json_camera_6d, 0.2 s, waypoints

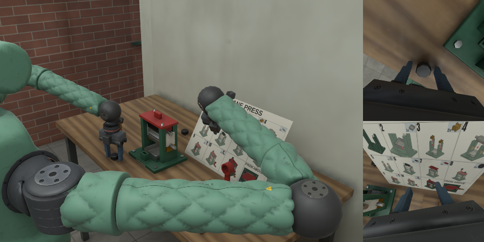R 156 44 1276, 29 53 79, 86 22 -47, 58. L -287 150 1493, 0 91 42, 88 20 -44, 56. Base. Camera 784, 0 -91 -42
{"right": {"position": [0.156, 0.044, 1.276], "rotation": [0.428, -0.815, 0.391, 0.855, 0.225, -0.467], "gripper": 0.058}, "left": {"position": [-0.287, 0.150, 1.493], "rotation": [0.483, -0.367, 0.795, 0.876, 0.202, -0.439], "gripper": 0.056}, "base": [0.000, 0.000, 0.000]}

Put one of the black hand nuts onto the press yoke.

{"right": {"position": [0.156, 0.044, 1.276], "rotation": [0.428, -0.815, 0.391, 0.855, 0.225, -0.467], "gripper": 0.058}, "left": {"position": [-0.287, 0.150, 1.493], "rotation": [0.483, -0.373, 0.792, 0.876, 0.201, -0.439], "gripper": 0.056}, "base": [0.000, 0.000, 0.000]}
